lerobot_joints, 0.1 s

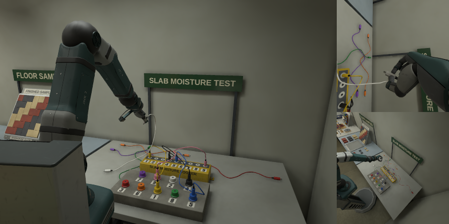R joints 9 16 117 -11 -46, 645 -105 273, 39 -50 -78, 88 44 16, 2, tips 18 34 107, 18 57 108, 6 46 62. Torso joints 692. Base. Camera -420 -315 597, 96 9 -25, 9 -100 0
{"j1.pos": 8.9, "j2.pos": 15.9, "j3.pos": 117.2, "j4.pos": -11.4, "j5.pos": -45.6, "grip.pos": 2, "thumb_x.pos": 17.8, "thumb_y.pos": 34.1, "thumb_z.pos": 107.0, "index_x.pos": 18.4, "index_y.pos": 57.1, "index_z.pos": 108.4, "middle_x.pos": 6.0, "middle_y.pos": 45.6, "middle_z.pos": 62.0, "t1.pos": 691.7, "forward.pos": 0.0, "left.pos": 0.0, "turn_left.pos": 0.0}

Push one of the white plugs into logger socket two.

{"j1.pos": 11.7, "j2.pos": 23.9, "j3.pos": 115.6, "j4.pos": -17.4, "j5.pos": -54.4, "grip.pos": 0, "thumb_x.pos": 21.3, "thumb_y.pos": 59.0, "thumb_z.pos": 88.8, "index_x.pos": 24.4, "index_y.pos": 34.1, "index_z.pos": 89.4, "middle_x.pos": 6.0, "middle_y.pos": 45.7, "middle_z.pos": 61.7, "t1.pos": 691.7, "forward.pos": 0.0, "left.pos": 0.0, "turn_left.pos": 0.0}
